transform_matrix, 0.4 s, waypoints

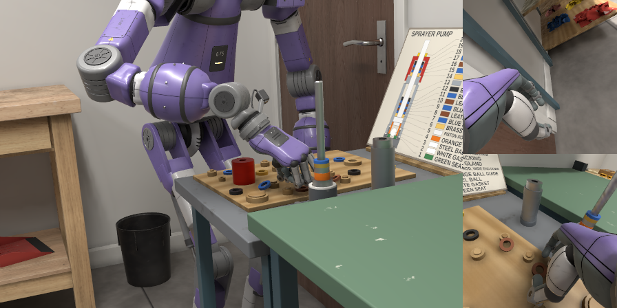R 543 -192 787, -3 34 -94, 100 9 0, 21, tips 17 21 106, 17 72 107, 7 43 74, -10 40 66. L 197 276 435, 0 0 -100, -100 1 0, 34, tips 15 -22 124, 21 -72 125, 4 -71 126, -12 -72 122. Base. Camera 1365 -990 1121, -78 59 -22, 62 78 -7
right matrix: -0.089 0.996 -0.031 0.543 0.934 0.094 0.343 -0.192 0.345 0.001 -0.939 0.787; gripper: 0.021; thumb: 0.017 0.021 0.106; index: 0.017 0.072 0.107; middle: 0.007 0.043 0.074; ring: -0.010 0.040 0.066
left matrix: -0.006 -1.000 0.000 0.197 -1.000 0.006 0.001 0.276 -0.001 0.000 -1.000 0.435; gripper: 0.034; thumb: 0.015 -0.022 0.124; index: 0.021 -0.072 0.125; middle: 0.004 -0.071 0.126; ring: -0.012 -0.072 0.122
base: 0.000 0.000 0.000

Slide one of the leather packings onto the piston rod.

right matrix: -0.089 0.996 -0.030 0.544 0.934 0.094 0.344 -0.192 0.345 0.003 -0.939 0.781; gripper: 0.017; thumb: 0.017 0.025 0.106; index: 0.017 0.068 0.107; ring: -0.010 0.041 0.065
left matrix: 0.001 -1.000 -0.002 0.198 -1.000 -0.001 -0.001 0.276 0.001 0.002 -1.000 0.435; thumb: 0.015 -0.023 0.124; index: 0.021 -0.071 0.126; middle: 0.004 -0.072 0.125; ring: -0.012 -0.073 0.122
